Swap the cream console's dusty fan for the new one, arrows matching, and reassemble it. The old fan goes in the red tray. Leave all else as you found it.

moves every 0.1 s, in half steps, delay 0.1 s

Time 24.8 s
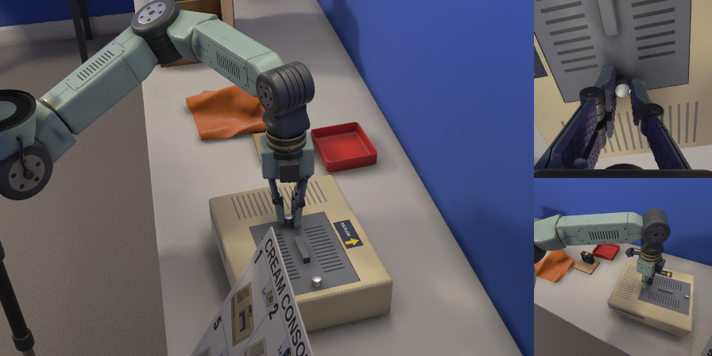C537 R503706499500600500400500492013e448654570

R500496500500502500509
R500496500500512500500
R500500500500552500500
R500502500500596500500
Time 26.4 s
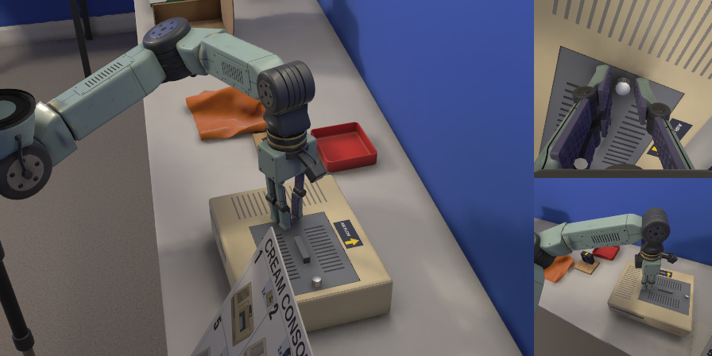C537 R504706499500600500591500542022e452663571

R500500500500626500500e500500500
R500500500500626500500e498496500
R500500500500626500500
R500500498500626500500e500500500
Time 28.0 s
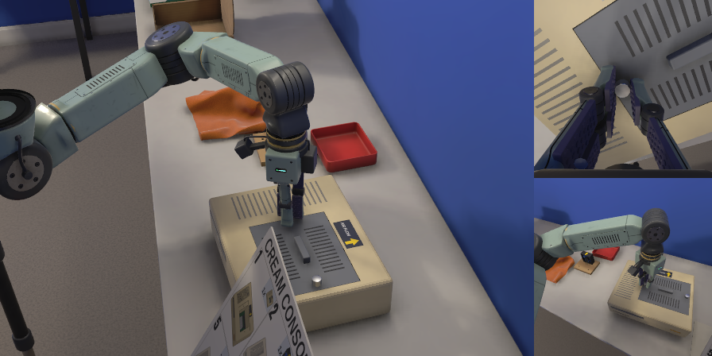C537 R503706499500600500497500400013e452664571

R500498500500372500500
R500498498500374500500
R500498498500372500500
R500498498500376500500
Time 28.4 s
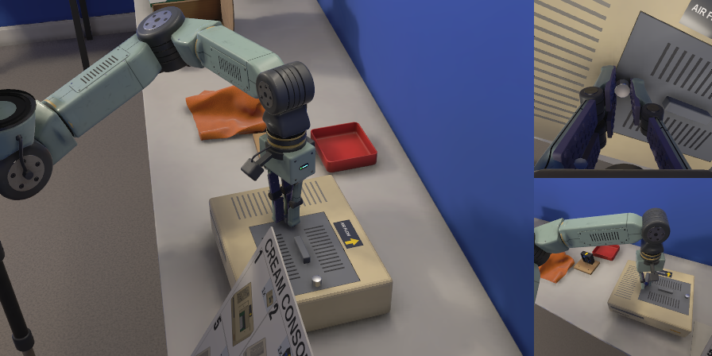C537 R503706499500600500576500435013e449657571

R500498500500374500500e496486499
R500498500500374500500
R500498498500374500500e500500500
R500498498500372500500e500500500
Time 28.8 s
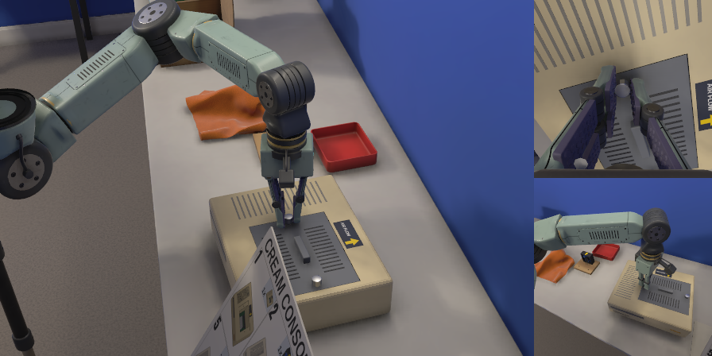C537 R503706499500600501598500519013e448654570

R500496498498372500500e503512504
R500496498500376498500e498502502
R500496498500372498500e498498500
R500496498500372498500e500498500
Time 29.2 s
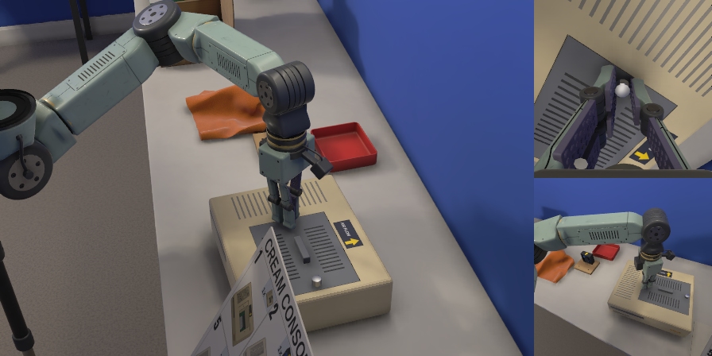C537 R503706499500600501556500583013e449655570

R500496500500374500500
R500496500500374500500e500500500
R500496500500374498500e500502500
R500500500500372500500e503512504
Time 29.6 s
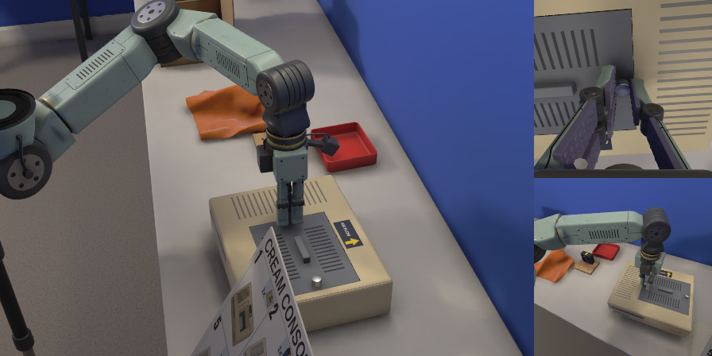C537 R503706499500600500459500591013e448654570

R500500500500376500500
R500500498500374500500e502504500
R500500500500372500500e500500500
R500500500500382500500
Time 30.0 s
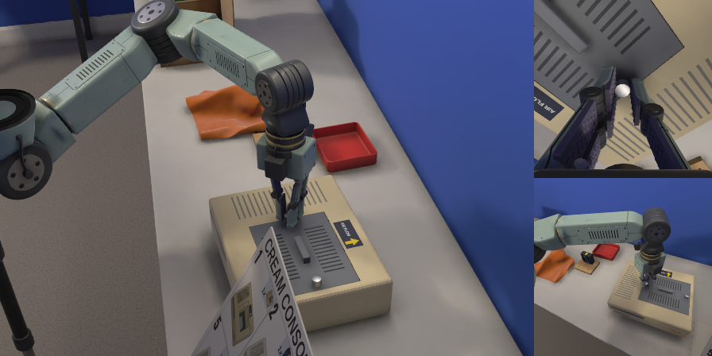C537 R503706499500600500403500526013e448654570

R500500500500422500500
hold
hold
R500500500500500500500
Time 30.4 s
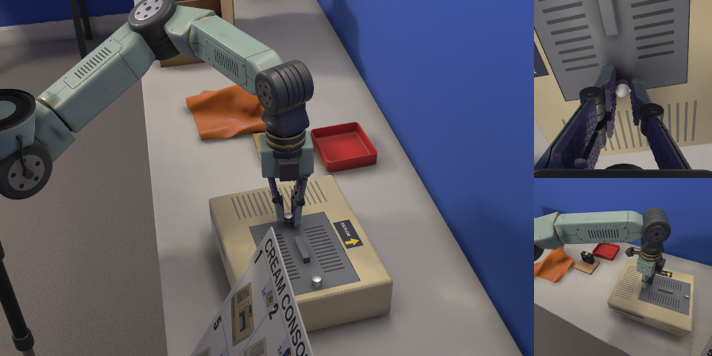C537 R503706499500600500400500492013e447651570

hold
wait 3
R500502500
R500504500
hold
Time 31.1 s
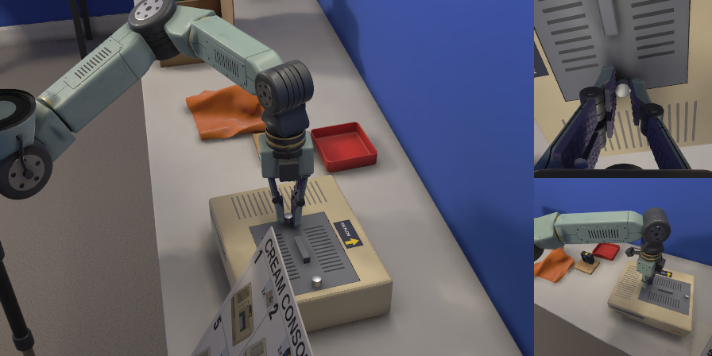C537 R503706499500600500400500492013e447651570

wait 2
R502502500
R502504500500500500518
hold
R500504500
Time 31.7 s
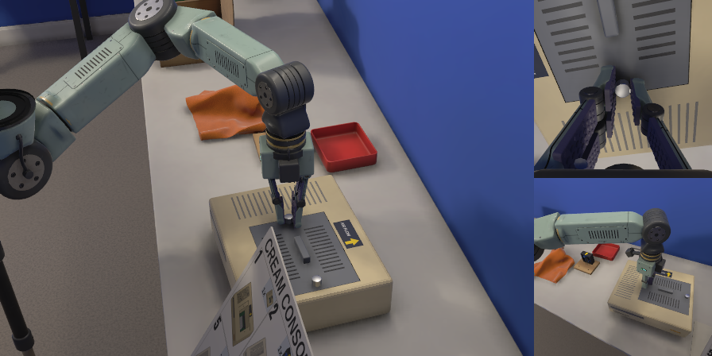C537 R503707499500600500400500492019e447652570

hold
hold
hold
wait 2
R500480500
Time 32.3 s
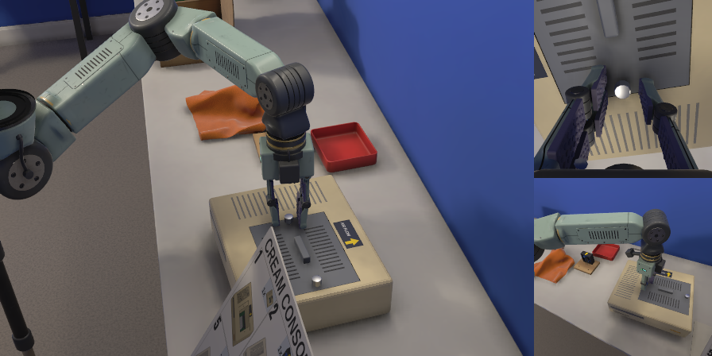C537 R503707499500600500400500492032e447652570

R500462498500506500500
R504458485500538500500
R510470470500574500500
R514484457500602500500
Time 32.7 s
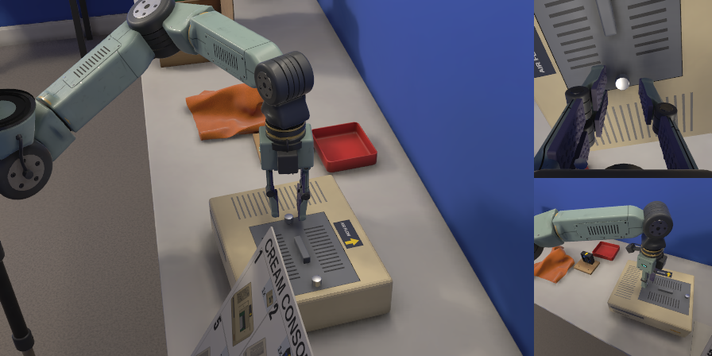C537 R504700497500600500400500509031e449651567

R513494452500616500500e543534463
R513500452500618500500e541534462
R515502449500622500500e538534460
R515500449500622500500
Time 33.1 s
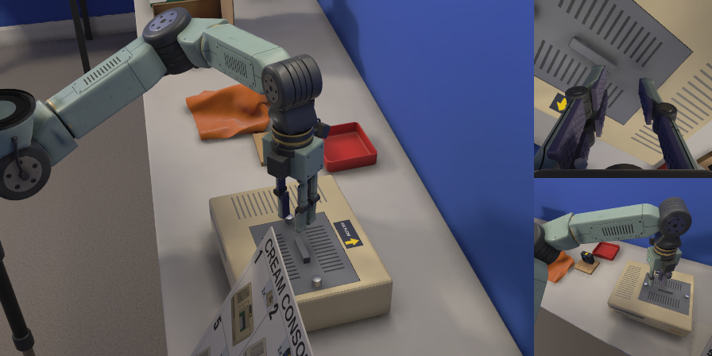C537 R507699488500600500438500579031e457657559

R515500451500622498500
R513502452500620498500
R513500452500622500500e521504454
R515500449500622500500e517492451
